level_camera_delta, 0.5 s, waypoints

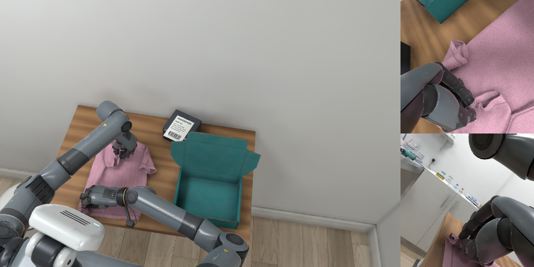R -292 1294 609, -57 82 7, -81 -57 10, 0, tips 16 45 121, 24 56 124, 6 56 124, -13 52 121. L -210 1289 827, -40 92 4, -91 -40 11, 1, tips 16 -39 123, 24 -56 124, 6 -56 124, -13 -52 121. Base. Camera 1323, 6 81 59, 100 -8 0

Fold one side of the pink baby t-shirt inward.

R507499500500500493502t501490502i501505500m500507501r499510500 L507500499500500496515t500510500i501492500m500491500r499490500 B500500500
